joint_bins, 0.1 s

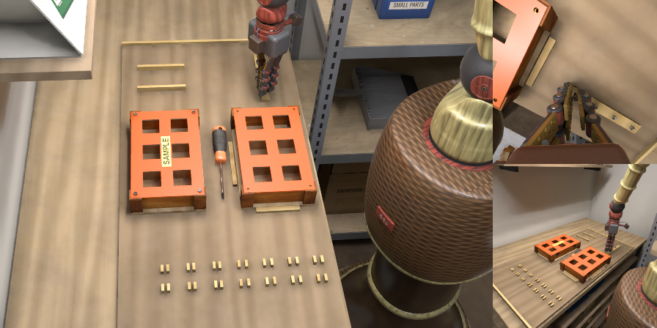R joints 60 12 40 98 0 30 -72, 276 -429 56, 0 0 -100, 20 -98 0, 8. Torso joints 299. Base. Camera 978 623 1208, -35 -55 -75, -87 48 5

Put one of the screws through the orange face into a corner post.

127 121 127 133 128 131 106 12 128 128 128 128
